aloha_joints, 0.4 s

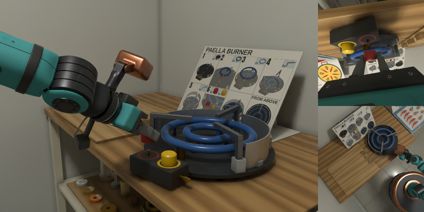R joints -2 -21 137 51 19 -61, 574 71 100, 75 27 -60, -34 94 0, 33. Camera 349 -535 327, 37 89 -25, 92 -39 0
[-0.027, -0.363, 2.384, 0.889, 0.334, -1.058, 0.30]

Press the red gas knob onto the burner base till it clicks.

[-0.025, -0.354, 2.402, 0.946, 0.319, -1.120, 0.01]
